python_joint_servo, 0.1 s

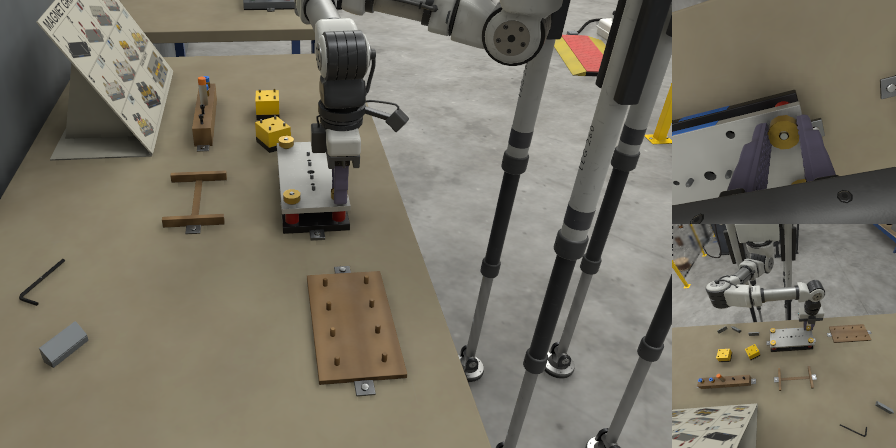R joints 29 97 -87 123 -82 88 96, 578 221 68, 0 0 -100, 3 100 0, 25. Torso joints 618. Base. Camera 688 1062 608, -10 -81 -58, -99 11 2
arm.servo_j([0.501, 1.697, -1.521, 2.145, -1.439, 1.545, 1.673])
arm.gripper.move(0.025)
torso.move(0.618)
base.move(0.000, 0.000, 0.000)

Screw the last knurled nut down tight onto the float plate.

arm.servo_j([0.507, 1.709, -1.537, 2.148, -1.435, 1.517, 2.165])
arm.gripper.move(0.000)
torso.move(0.621)
